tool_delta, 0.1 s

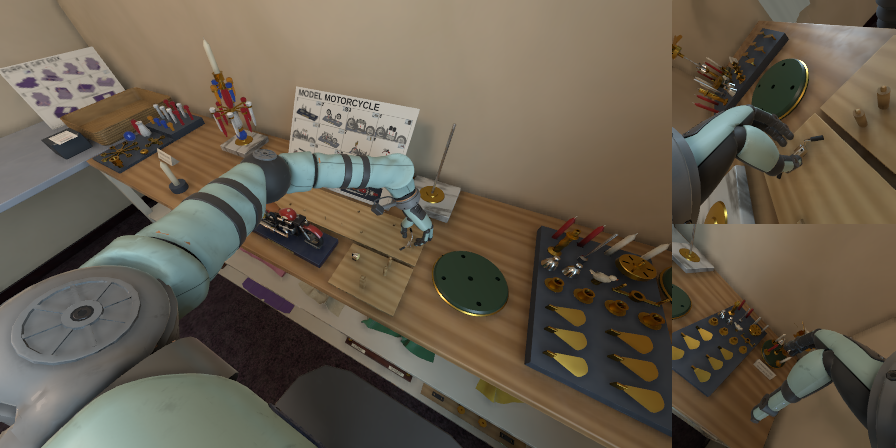R 554 217 -29, -1 100 0, 49 0 87, 81, tips 13 -10 103, 18 89 104, 3 90 105. L 170 540 389, -10 99 6, -86 -11 50, 22, tips 13 -22 104, 20 -57 105, 6 -57 105. Base. Head 30 44. Camera 1365, -5 77 64, 100 6 0

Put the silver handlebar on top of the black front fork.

R500500500500500500500 L500498515500500500501t500500500i500500500m500500500 B500500500
